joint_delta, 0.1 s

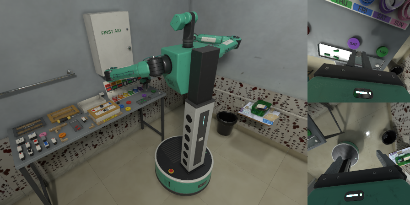R joints 105 80 -94 131 -81 97 -127, 404 -363 1075, 0 0 -100, -1 -100 0, 110. L joints 70 37 -93 110 -110 81 -86, 496 127 833, -1 -1 -100, 33 -94 0, 19. Torso joints 656. Base. Camera -866 780 1605, 75 -40 -53, -49 -87 -3

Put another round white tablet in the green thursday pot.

L511522509451521490428497 B500500500
